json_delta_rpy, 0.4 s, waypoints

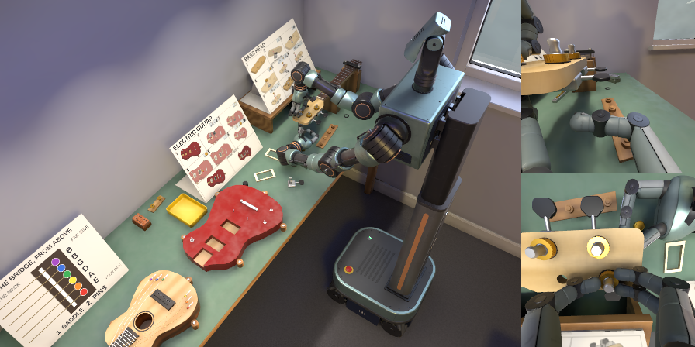R 603 -116 143, 0 0 -100, 0 100 0, 16, tips 0 -18 129, 12 15 130, -12 16 131. L 506 -114 82, -12 -99 -5, -99 12 -9, 57, tips 0 -28 106, 12 -104 128, -12 -100 131. Base. Camera -243 1240 1497, 43 -52 -74, -81 -59 -6

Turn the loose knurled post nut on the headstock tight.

{"right": {"position": {"x": 0.4, "y": 0.5, "z": -1.1}, "rotation": {"roll": 0.0, "pitch": -0.1, "yaw": -44.3}, "grip": 0.01, "thumb": {"thumb_x": 0.0, "thumb_y": 12.5, "thumb_z": -7.0}, "index": {"index_x": 0.0, "index_y": -10.0, "index_z": -5.0}, "middle": {"middle_x": 0.0, "middle_y": -11.0, "middle_z": -6.0}}, "left": {"position": {"x": 0.8, "y": 0.5, "z": 0.8}, "rotation": {"roll": 0.1, "pitch": -1.2, "yaw": 0.1}, "grip": 0.46, "thumb": {"thumb_x": 0.0, "thumb_y": 0.1, "thumb_z": 0.1}, "index": {"index_x": 0.0, "index_y": -3.5, "index_z": -3.5}, "middle": {"middle_x": 0.0, "middle_y": -0.2, "middle_z": -0.2}}, "base": {"forward": 0.1, "left": 0.1, "turn_left": 0.0}}
